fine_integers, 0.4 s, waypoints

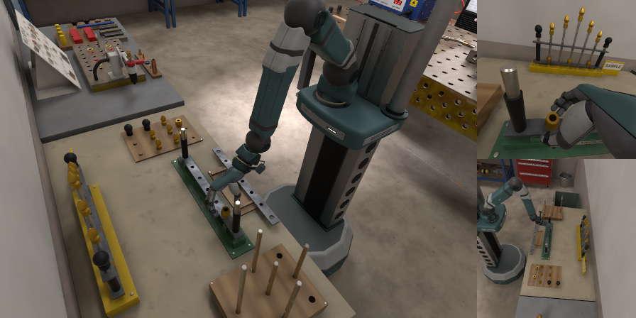R 570 111 76, 18 47 -86, 89 -46 -6, 43, tips 15 17 125, 24 75 126, 6 75 125. Base. Camera 881 586 837, -43 -59 -69, -83 55 5
56952,11062,7587,-23664,-14094,-5915,4319,1508,1706,12470,2439,7515,12563,642,7535,12490,0,0,0

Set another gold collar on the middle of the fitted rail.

56829,10818,8617,-23654,-14316,-5792,4450,1529,1715,12462,2340,7648,12561,638,7669,12484,-5,1,0
